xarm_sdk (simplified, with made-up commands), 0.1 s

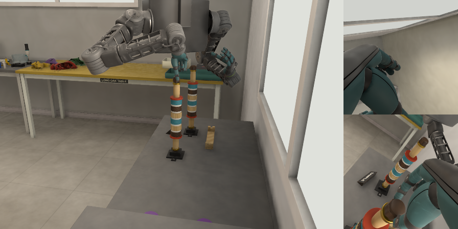R 300 -112 402, 0 0 -100, -81 59 0, 14, tips 8 27 125, 22 66 126, 7 45 70, -10 42 62. L 204 150 492, -18 -76 63, -96 -2 -29, 96, tips 15 12 123, 21 -106 124, 4 -106 125, -13 -107 122. Base. Camera 1513 -599 695, -88 33 -34, 35 94 1
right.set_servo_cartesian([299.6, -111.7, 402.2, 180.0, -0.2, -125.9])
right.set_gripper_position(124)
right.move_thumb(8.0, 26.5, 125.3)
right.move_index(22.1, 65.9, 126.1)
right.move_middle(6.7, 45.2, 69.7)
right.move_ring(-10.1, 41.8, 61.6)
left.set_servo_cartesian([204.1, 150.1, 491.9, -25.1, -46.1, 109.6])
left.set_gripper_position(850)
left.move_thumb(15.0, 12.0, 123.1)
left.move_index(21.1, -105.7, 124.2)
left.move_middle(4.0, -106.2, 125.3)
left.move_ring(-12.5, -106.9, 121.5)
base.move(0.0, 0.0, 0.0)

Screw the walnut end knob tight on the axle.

right.set_servo_cartesian([299.7, -111.7, 402.4, 180.0, -0.1, -125.9])
right.set_gripper_position(6)
right.move_thumb(18.0, 38.6, 122.3)
right.move_index(16.9, 55.6, 123.1)
right.move_middle(6.7, 45.1, 68.9)
right.move_ring(-10.1, 41.7, 60.8)
left.set_servo_cartesian([204.1, 150.0, 491.9, -25.1, -46.0, 109.7])
base.move(0.1, 0.0, 0.0)
